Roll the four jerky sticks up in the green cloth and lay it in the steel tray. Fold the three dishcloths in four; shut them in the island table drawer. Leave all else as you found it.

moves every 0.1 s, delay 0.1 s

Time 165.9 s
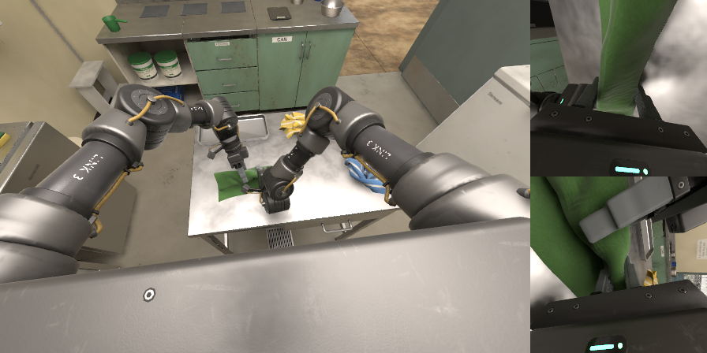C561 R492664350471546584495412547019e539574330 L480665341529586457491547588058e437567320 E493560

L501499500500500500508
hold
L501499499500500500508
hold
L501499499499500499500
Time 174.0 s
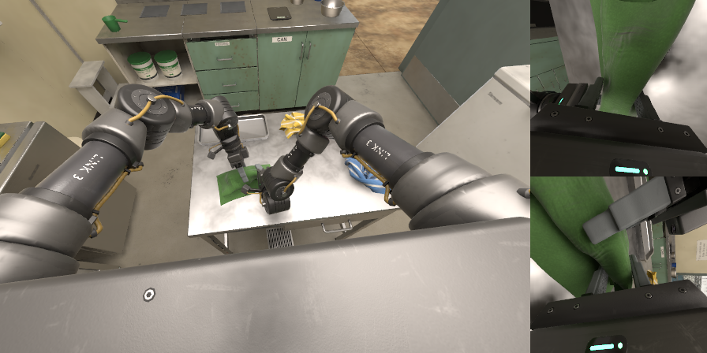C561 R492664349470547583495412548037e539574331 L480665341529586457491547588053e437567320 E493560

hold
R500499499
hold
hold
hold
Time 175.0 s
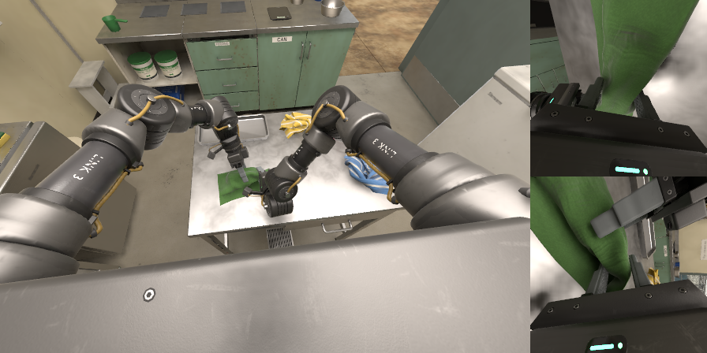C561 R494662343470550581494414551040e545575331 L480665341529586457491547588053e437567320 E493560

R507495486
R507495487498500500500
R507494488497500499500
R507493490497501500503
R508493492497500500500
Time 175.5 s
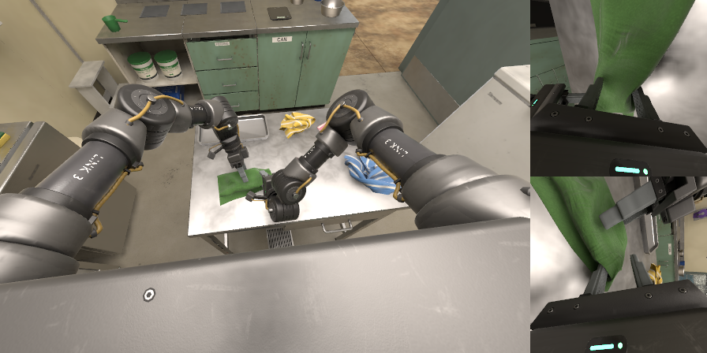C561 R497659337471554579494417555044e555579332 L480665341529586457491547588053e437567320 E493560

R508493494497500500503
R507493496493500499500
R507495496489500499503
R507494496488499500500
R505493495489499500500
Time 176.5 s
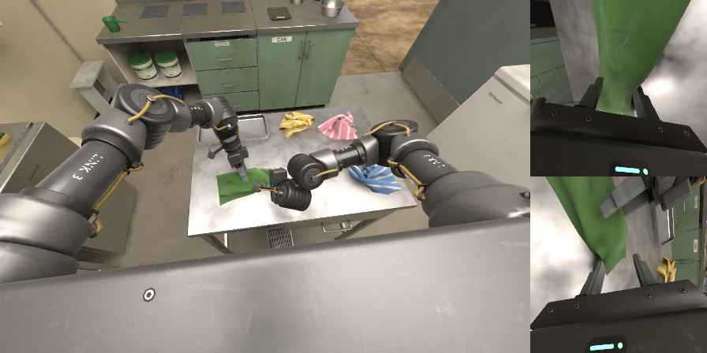C561 R502654334470570565493430571050e579591325 L480665341529586457491547588053e437567320 E493560

Re476487510
Re474483511
R503499500497500499504e480479511
R505496499492500499500e496476510
R508494498488500499507e511476508
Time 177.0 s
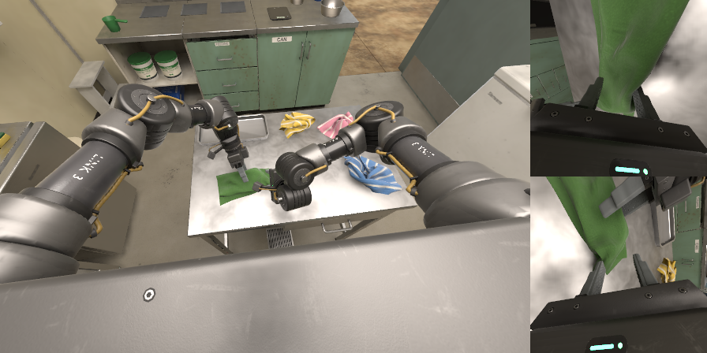C561 R503654334471573562492433574054e570581331 L480665341529586457491547588053e437567320 E493560

R510492498487500499500
R510490498486499499503
R510489497486499499500
R507491497489499500500
R503495499494500500500
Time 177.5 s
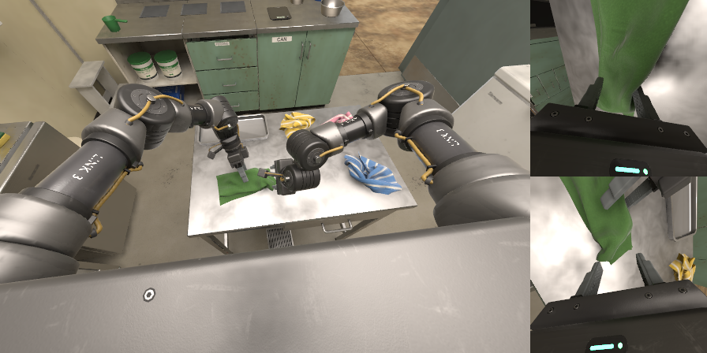C561 R508649333471585544491452587060e580571333 L480665341529586457491547588053e437567320 E493560

hold
hold
R499501502497500499505 L500500500500500500511
R498502504493500499510 L500500500500500500523
R497503506490500499500
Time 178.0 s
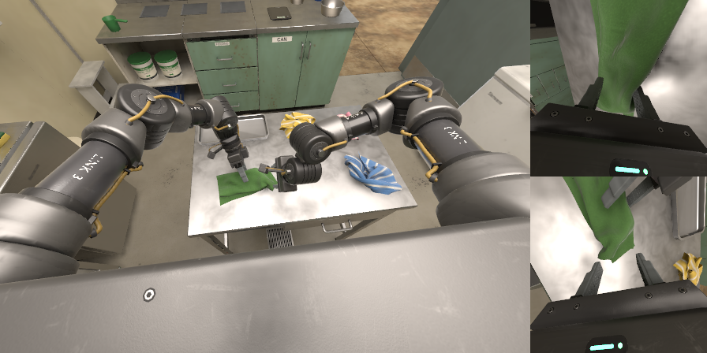C561 R508649333472588539490457590061e581570333 L480665341529586457491547588065e437567320 E493560

R495503506490500499516 L500500501500500500515
R494503507490500499500 L498496503502500500500
R492503507490500499507 L497490505504500500505
R491503507490500498500 L495483507505500501500
R490504506491500498506 L494479508505500501505
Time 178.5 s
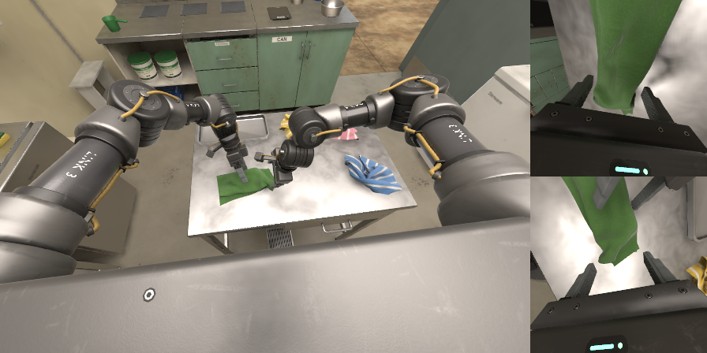C561 R505651337474594523490474596084e580568333 L479661343528588461491543590085e433563321 E493560

R490504507491500498500 L494480507505500500500
R491504507491500498503e487496503 L493485505505500501500
R492503507492500498500e488495503 L492492503507500501500
R492503506493500499500 L491497501510500502505
R493503506494500499500 L489500498512500502500
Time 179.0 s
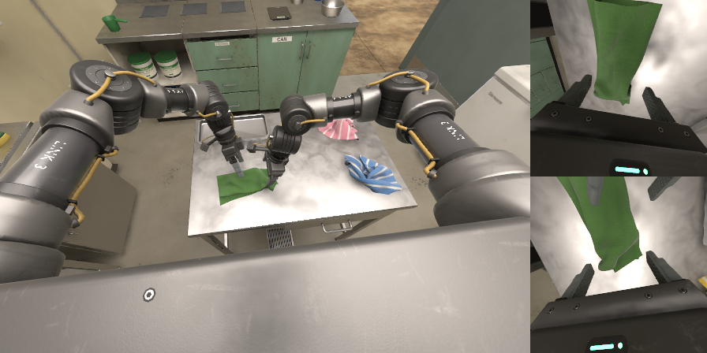C561 R500653340477597508489489599093e574567335 L475655345527592472490532594095e423556321 E493560

R494503505494500499505 L488500497512500503500
R495503505494500499500 L487499495512500503500
R495503505494500499500 L486500493512500503505
R496503505494500498500 L485500491512500502500
R496502505494500498500 L485500490511500502500
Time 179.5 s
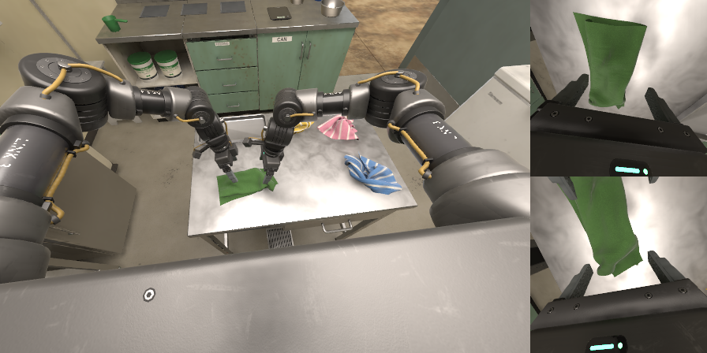C561 R497655343479598498489500599098e568567335 L468655343522597493489510599100e410552319 E493560

L490500492507500501500
R499500501499500500503
hold
hold
hold
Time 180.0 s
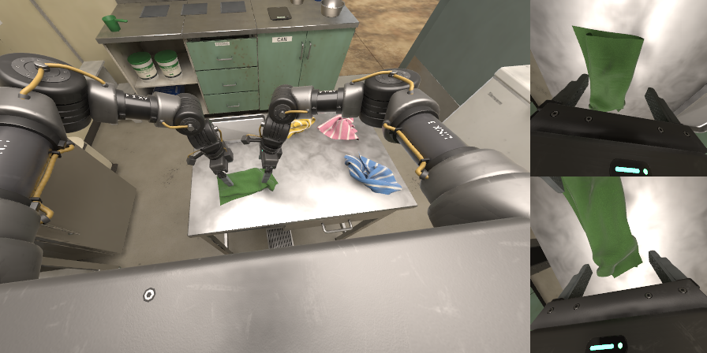C561 R497655344480598494489503599101e566567335 L466655341521598499489504599100e405552318 E493560

hold
hold
hold
L500499500
hold
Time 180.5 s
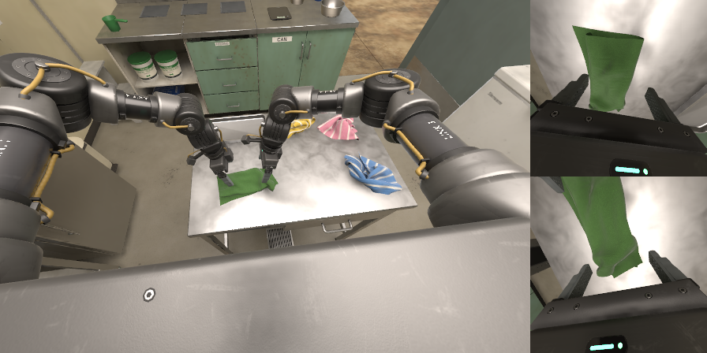C561 R497655344480598495489503599101e567567335 L466655341521598499489504599100e406552318 E493560

hold
L499500499
hold
hold
hold
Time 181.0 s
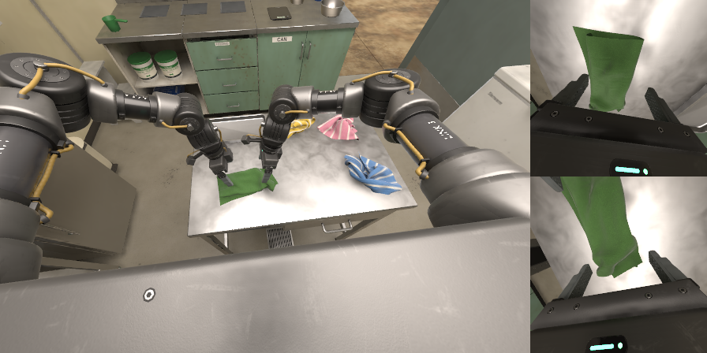C561 R497655344480598495489503599101e567567335 L465655340521598499489504599100e405552318 E493560

R505500500500500500494 L503500499501507502495e509493502
R510499501500500500489 L505500499502513503490
R513499501501500500500 L506500498502515504500
R514499501501500500495 L507501497502515504485
R513499501 L506500498502515504500
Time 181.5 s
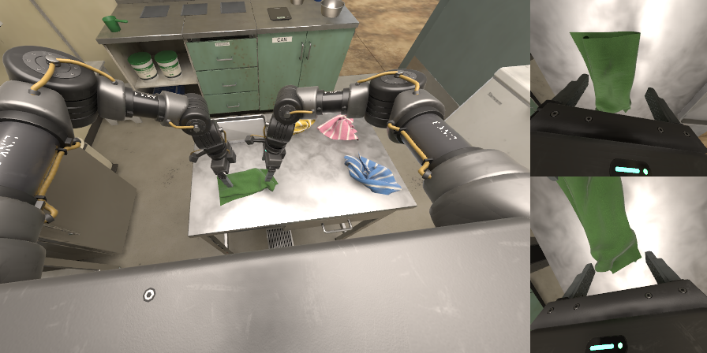C561 R501655344480598495489502599085e571567335 L467656340516599498508501600092e412549320 E493560

R512498501500500500495 L505500499502516503488
R513498501 L505500499502516503500
R514499501501500500495 L506501498502515504495
R514499502 L506501498502515504500
R514499501501500501495 L506501498502515504495
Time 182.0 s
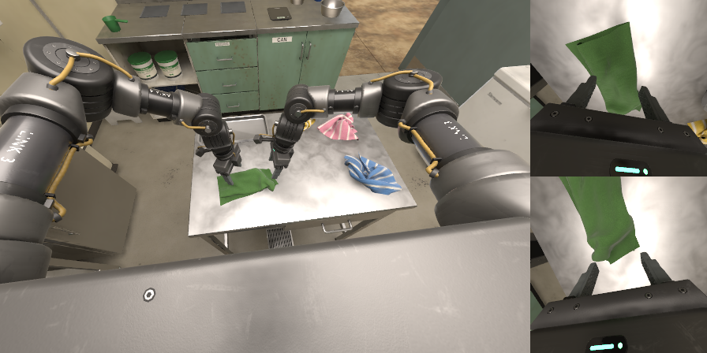C561 R508655345480598496489502599075e578567334 L470656339509600497535499594075e420547321 E493560

R514499502 L506500498502516503500
R514500501500500500495 L505501498502516503495
R514500501 L506501499502515504500e513504502
R515500501501501500495 L506501499502515504495e511507502
R515499502 L506501498501515504500
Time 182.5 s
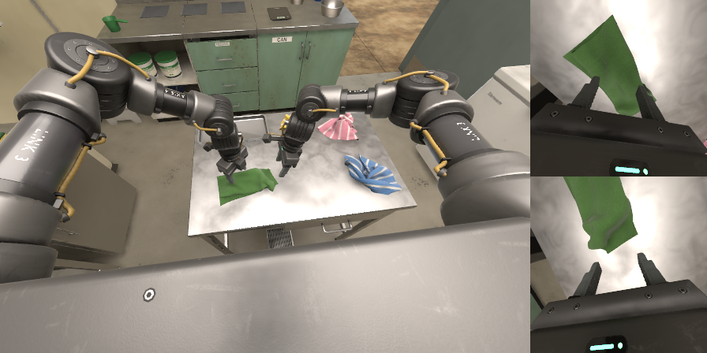C561 R515654346479598497489501599060e585566333 L474656338503600499559499581060e427548322 E493560

R515499502 L506501498501516503500
R515500502 L507501498501516502500
R515500501500500501495 L506501498501515501496
R515500501e515496496 L506502498500515500500
R516500502500500501500 L506503498500516500500e506503501
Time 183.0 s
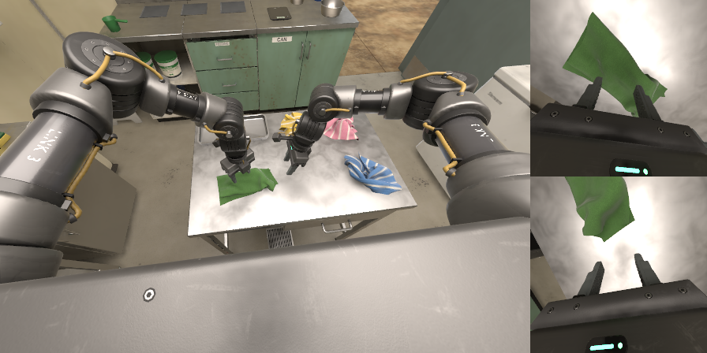C561 R523654347478598498490500599055e593565331 L477657337499600500579500562056e433547322 E493560

R516500502500500501500 L507504499500516500500
R516500501500500501495 L507505498500515500496
R516500501500500501500 L507505498500515500500e506506500
R516500502500500502500 L507505498500515500500e503511500
R516500502 L506506498500515500500
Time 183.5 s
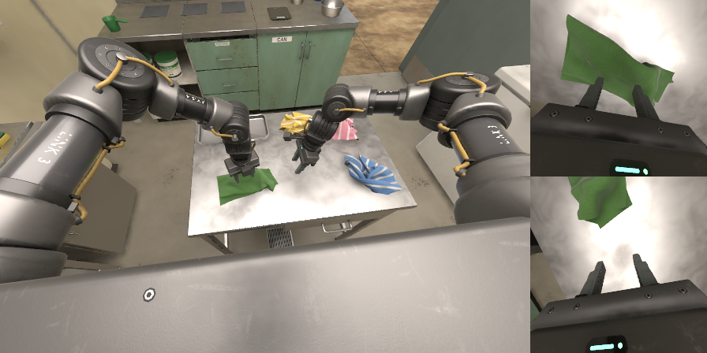C561 R531654348476597498490500599050e600565328 L480660337499600500593501538052e436550322 E493560

R516500502499500501495 L506506498500516500496
R517499502499500501500 L506506498500516500500e507506500
R517499502500500501500 L507506498500515500500e503509499
R511500501 L504504499500509500500e501510500
hold
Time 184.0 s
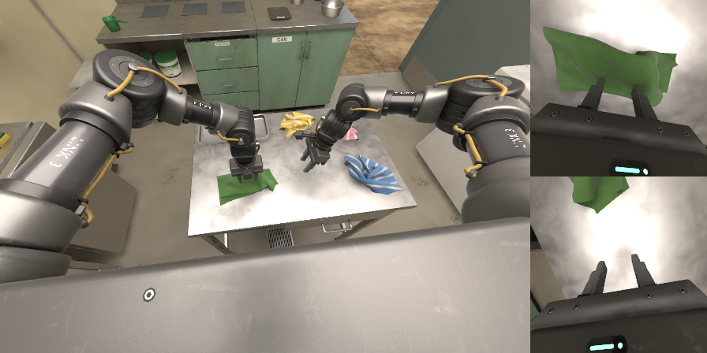C561 R539654348474597497490500599045e607564325 L483662336499600500599501514048e438554322 E493560

L500500500
hold
hold
L500501499
L500503499
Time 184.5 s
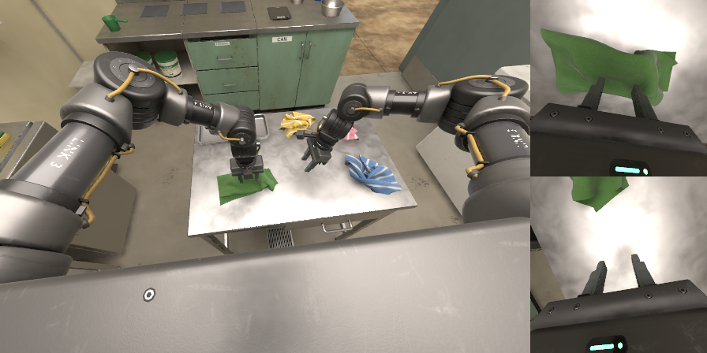C561 R539654348474597497490500599045e607564325 L483662336499600500599501514048e438554322 E493560

L500505500
L500506500
L500506500
L500505500
L500505500
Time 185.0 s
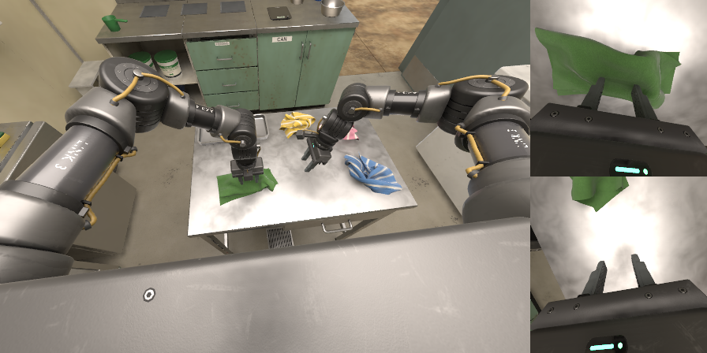C561 R539654348474597497490500599045e607564325 L483665336499600500599501514048e438556322 E493560

L500506500500500499500
L500506500
L499506500
L499506500e498510499
L500506500e495512498
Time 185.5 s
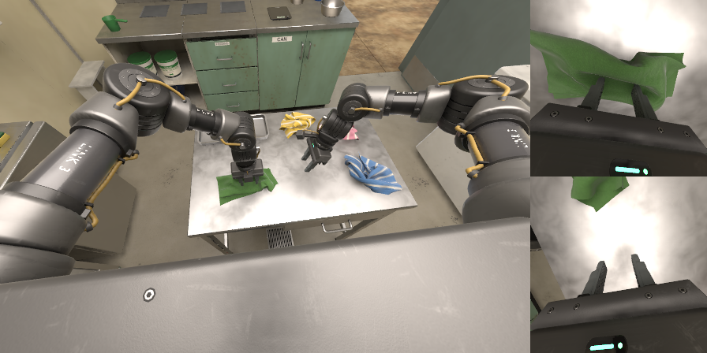C561 R539654348474597497490500599045e607564325 L483668336500600500599500514048e438559322 E493560

L500500500e500499500
hold
hold
hold
hold
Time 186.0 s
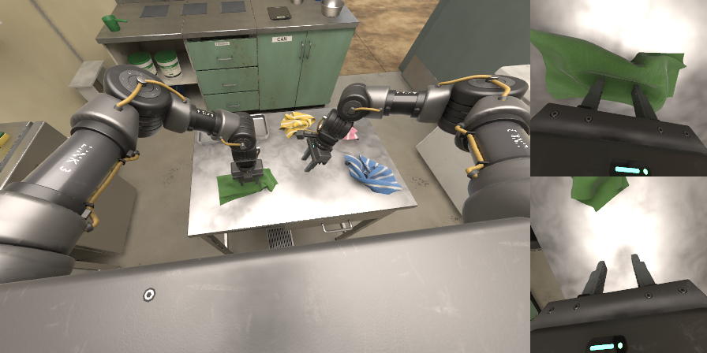C561 R539654348474597497490500599045e607564325 L483668336500600500599500514048e438559322 E493560

hold
hold
hold
hold
hold
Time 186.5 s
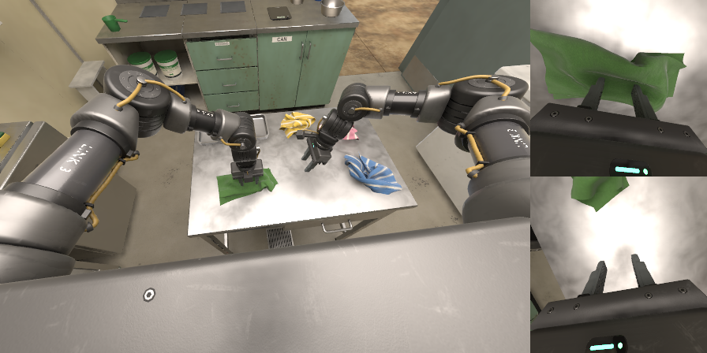C561 R539654348474597497490500599045e607564325 L483668336500600500599500514048e438559322 E493560

hold
hold
hold
hold
hold
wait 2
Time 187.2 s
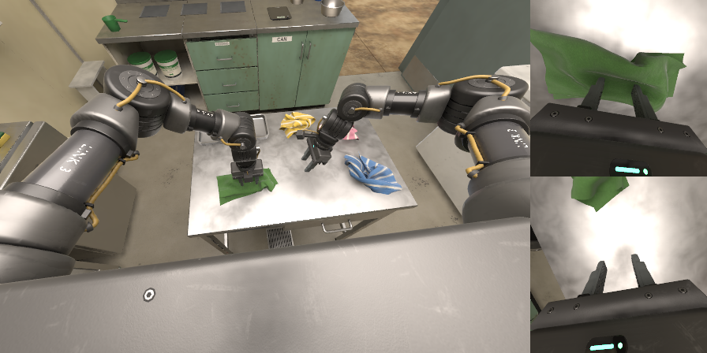C561 R539654348474597497490500599045e607564325 L483668336500600500599500514048e438559322 E493560

hold
hold
hold
hold
hold
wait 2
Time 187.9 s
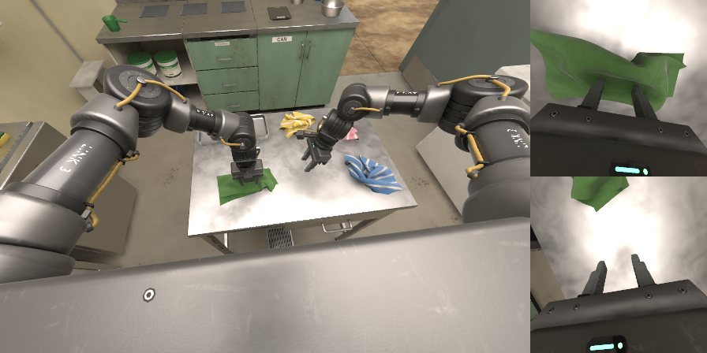C561 R539654348474597497490500599045e607564325 L483668336500600500599500514048e438559322 E493560

hold
hold
hold
hold
hold
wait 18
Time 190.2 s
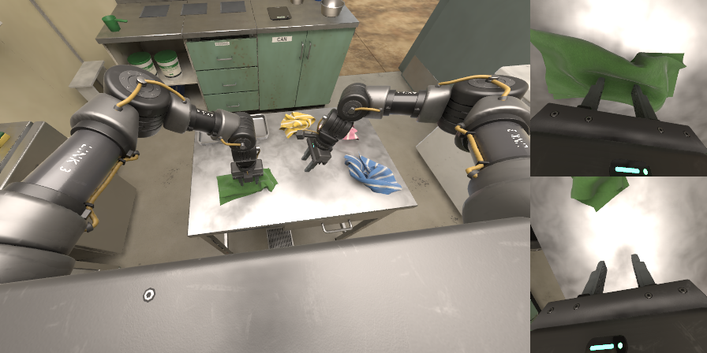C561 R539654348474597497490500599045e607564325 L483668336500600500599500514048e438559322 E493560

hold
hold
hold
hold
hold
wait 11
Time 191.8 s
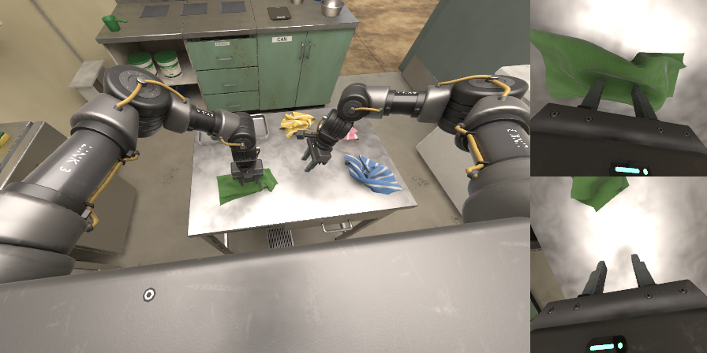C561 R539654348474597497490500599045e607564325 L483668336500600500599500514048e438559322 E493560

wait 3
L500501500
hold
L500502500501500500494
hold
L500501500500500500494
L500502500500500499497
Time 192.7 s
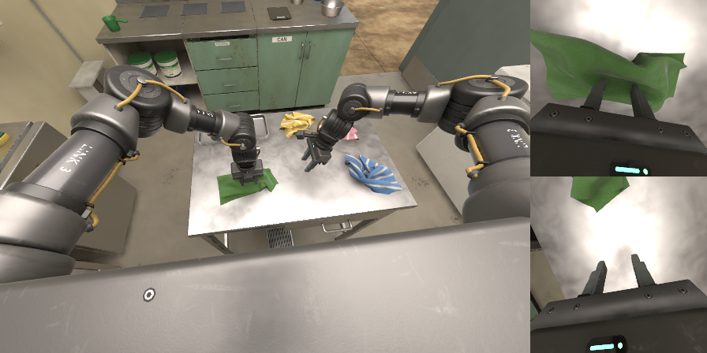C561 R539654349474597497490500599045e607564325 L483668336500600501599500514043e438559322 E493560

hold
hold
L501501500500500500500
hold
L501502500500500500496
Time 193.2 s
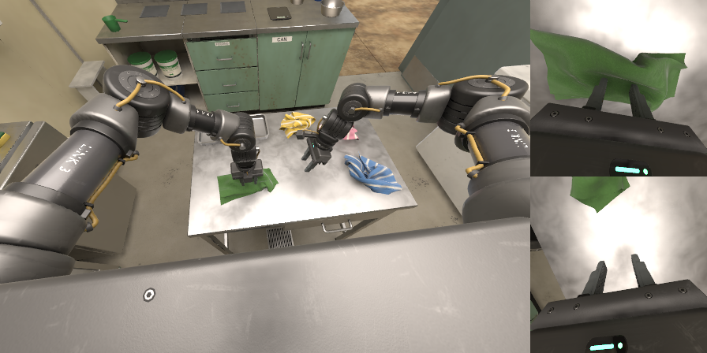C561 R539654348474597497490500599045e607564325 L483668336500600501599500514040e438559322 E493560

hold
L500501499500500499494
hold
L500502500500500500494
hold
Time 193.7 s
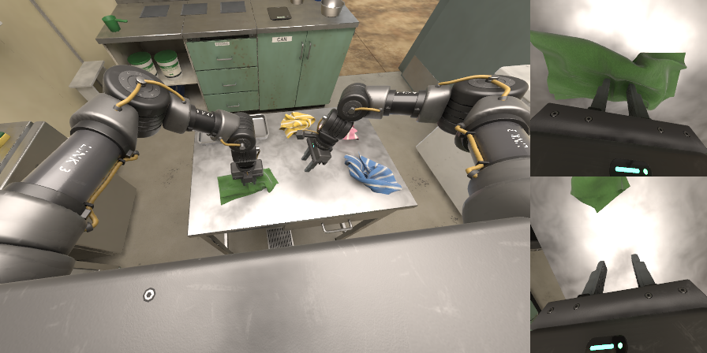C561 R539654348474597497490500599045e607564325 L483668336500600501599500514025e438559322 E493560

L500502500500500500497
hold
L500501500500500499496
hold
L500502500500500500494
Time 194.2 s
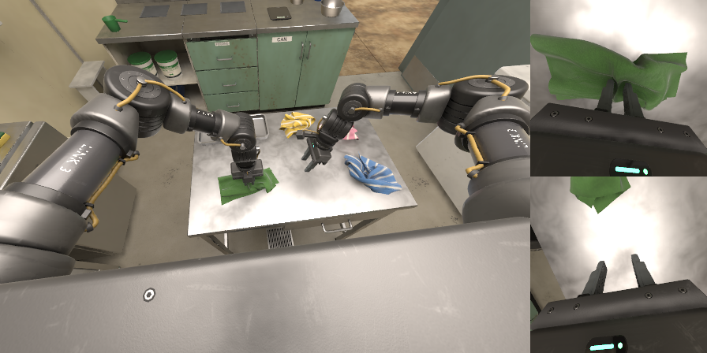C561 R539654348474597497490500599045e607564325 L483668336500600501599500514018e438559322 E493560

hold
L501502500500500500496
hold
L500501500500500500497
hold
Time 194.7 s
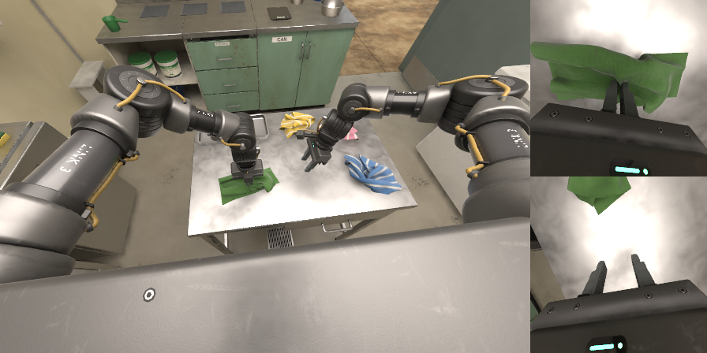C561 R539654348474597497490500599045e607564325 L483668336500600501599500514002e438559322 E493560

L500502500500500500506
hold
hold
hold
L500502499500500500495
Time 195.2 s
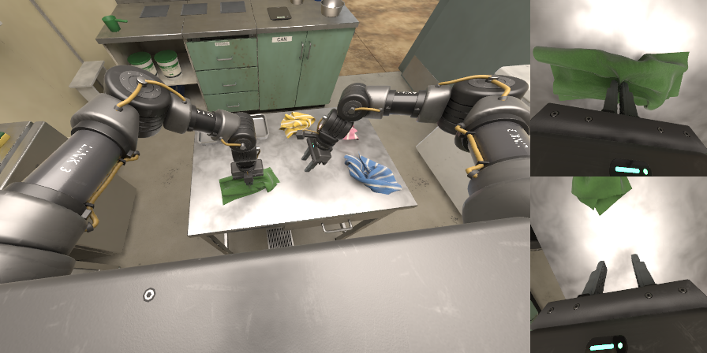C561 R539654348474597497490500599045e607564325 L483668336500600501599500514006e438559322 E493560

hold
hold
hold
hold
L500501500
hold
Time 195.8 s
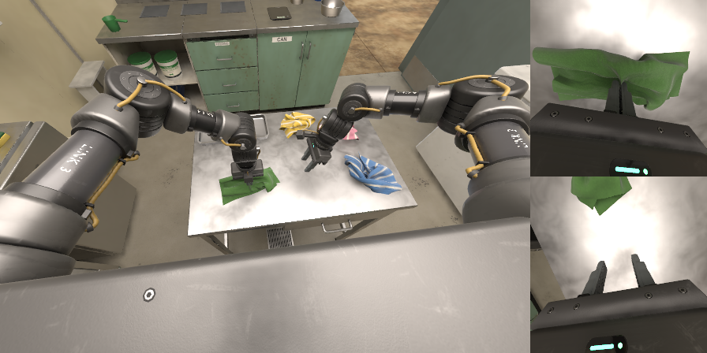C561 R539654348474597497490500599045e607564325 L483668336500600501599500514002e438559322 E493560

L500502500
hold
hold
hold
hold
hold
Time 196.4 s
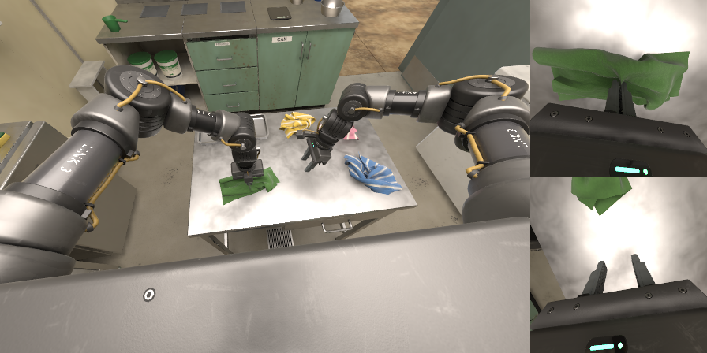C561 R539654348474597497490500599045e607564325 L483668336500600501599500514002e438559322 E493560

L499496502
L499490504
L499486506499500499500
L499486506
L499487507
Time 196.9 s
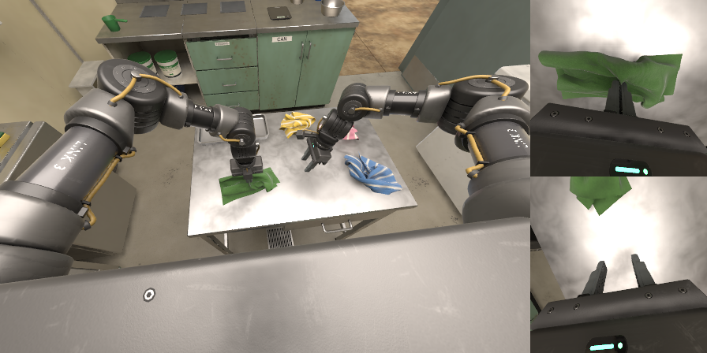C561 R539654348474597497490500599045e607564325 L483663338501600500599499514002e437555322 E493560

L499489508
L499491510
L498492512
L498492514
L498493515
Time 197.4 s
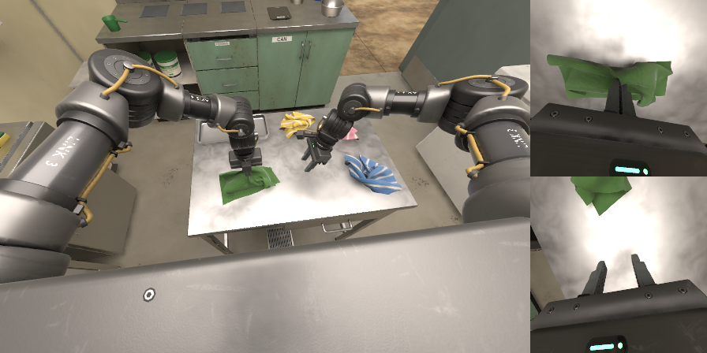C561 R539654348474597497490500599045e607564325 L482658343501600500599499514002e437552322 E493560

L498494516
L498495517
L499497512
hold
hold
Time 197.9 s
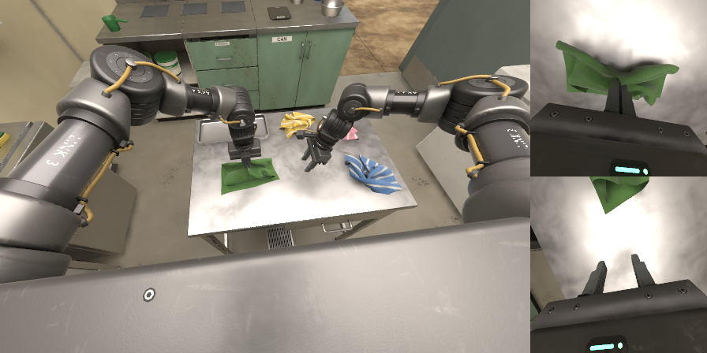C561 R539654348474597497490500599045e607564325 L481657349501600500599500514002e438551322 E493560

hold
hold
hold
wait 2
L500493502
L500486505
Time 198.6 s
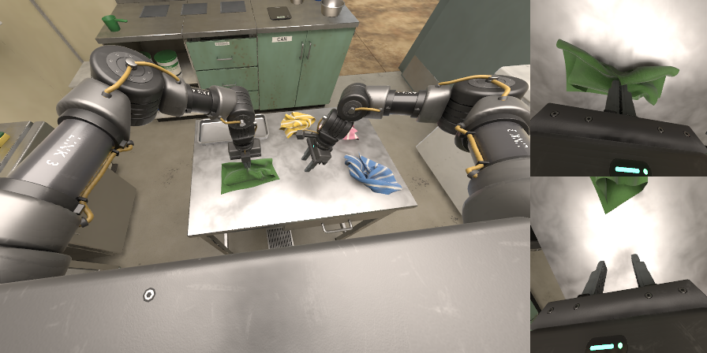C561 R539654348474597497490500599045e607564325 L481656349501600500599500514002e438551322 E493560

L499482507
L499484507
L499486508
L499488509
L499489510
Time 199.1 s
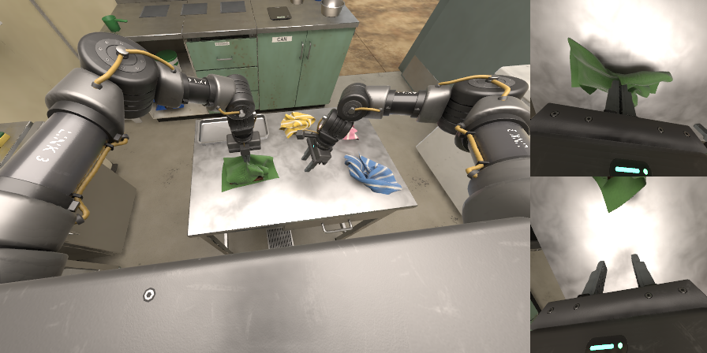C561 R539654348474597497490500599045e607564325 L481649353501600500599499514002e439546322 E493560

L499490510
L499491510
L499493510
L499496507
hold
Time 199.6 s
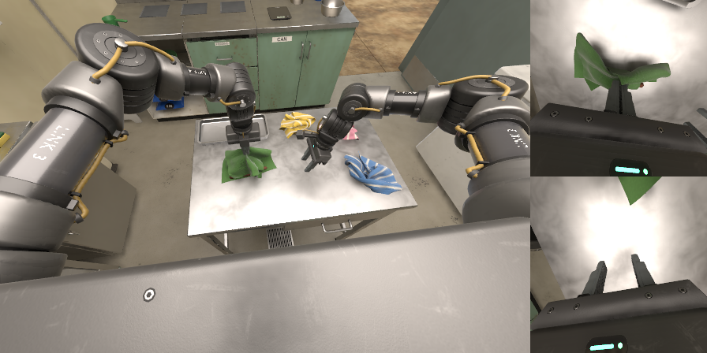C561 R539654348474597497490500599045e607564325 L481645358501600499599499514002e440544322 E493560

hold
hold
hold
hold
hold
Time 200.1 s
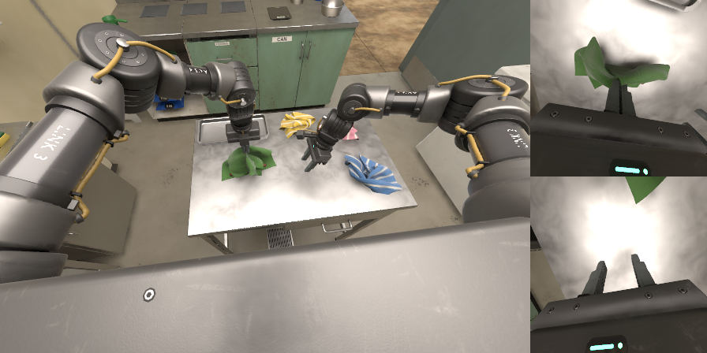C561 R539654348474597497490500599045e607564325 L481644359501600500599499514002e440544322 E493560

hold
hold
hold
hold
hold
L499501509505500501500
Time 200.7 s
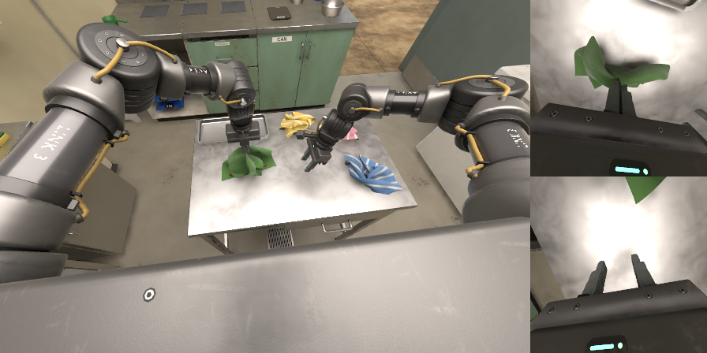C561 R539654348474597497490500599045e607564325 L481644359501600500599499514002e440544322 E493560

L497504517510500502500
L497507522513500502500
L497509523513500501500
L497513525513500501500
L497517525513500501500e500520500
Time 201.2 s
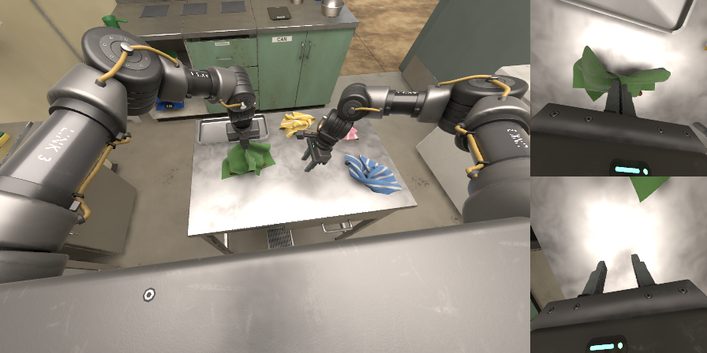C561 R539654348474597497490500599045e607564325 L480648368498599517599499514002e441547322 E493560

L498520524513500501500e499529500
L497522523512500501500e497532498
L497522519511500501500e499532498
L497521516509500501500
L498520513507500501500
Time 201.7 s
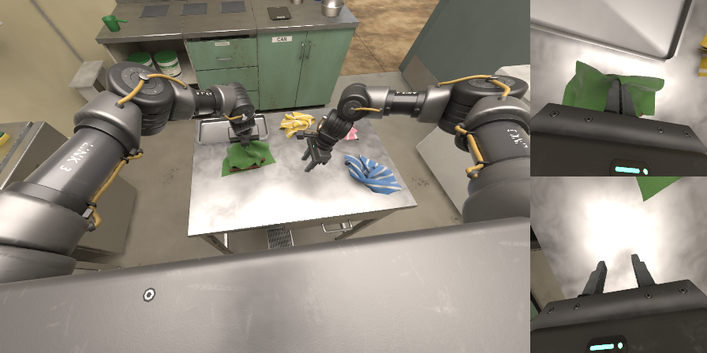C561 R539654348474597497490500599045e607564325 L478658379496593536599499514002e441561321 E493560

L499519512507500501500
L500518509507500501500e501523495
L499517507507500501500
L498511504
L499504501
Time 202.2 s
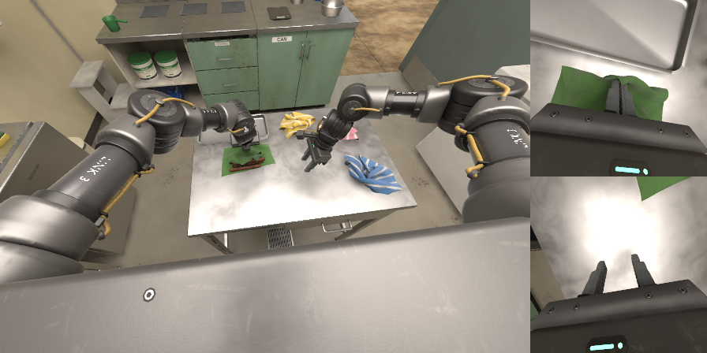C561 R539654348474597497490500599045e607564325 L478668384495589546599499513002e442571319 E493560

hold
hold
hold
hold
L500500500500499499510
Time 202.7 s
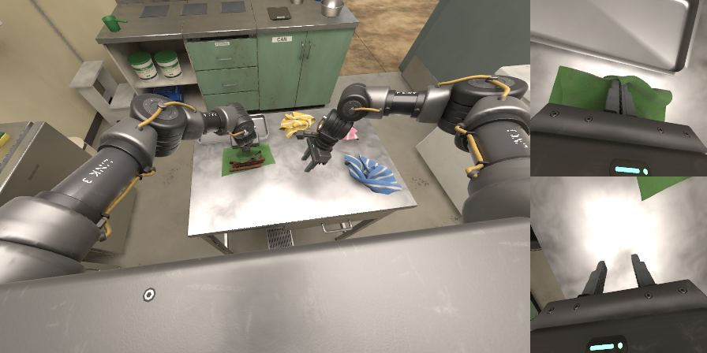C561 R539654348474597497490500599045e607564325 L478668384495588547599499513002e442571319 E493560

L501500500500499499516
hold
L501499499500500500508
hold
L500498500500500500506
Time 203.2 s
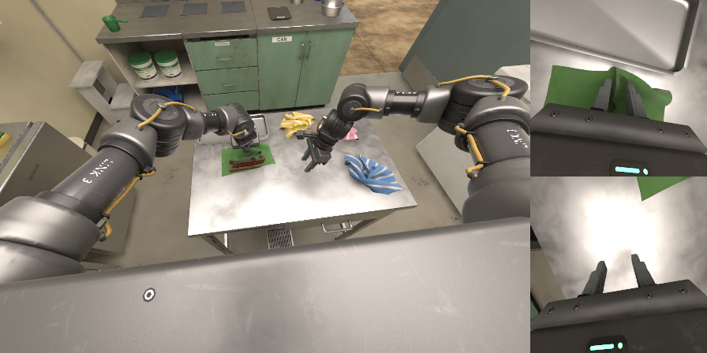C561 R539654348474597497490500599045e607564325 L478668384495588547599498514026e442571319 E493560

R498500501 L499496498498496498500
R497500503500500501500 L499493496496492496506
R495500505 L499488494494490495500
R495500507500500502500 L500484493494490495506
R493500508 L500481492494490495500
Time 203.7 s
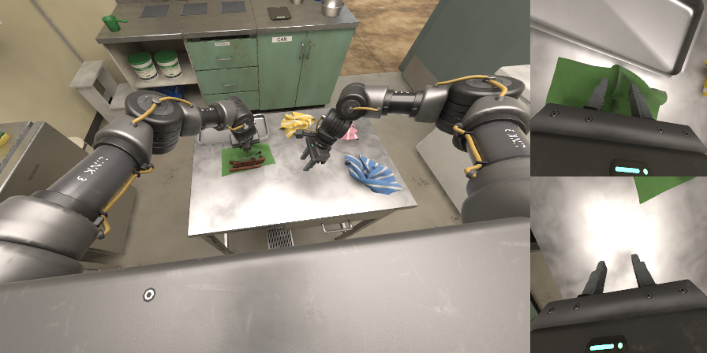C561 R537654350473596497490500599045e606564325 L478663382495592540596493527044e441568320 E493560

R493500509500500501500 L500481492494490495506
R492500508500500501500 L499484492494490495500
R493500508 L499488492495490495503
R495500506500500501500 L499492492495488495500
R496500505 L500495492495487495503
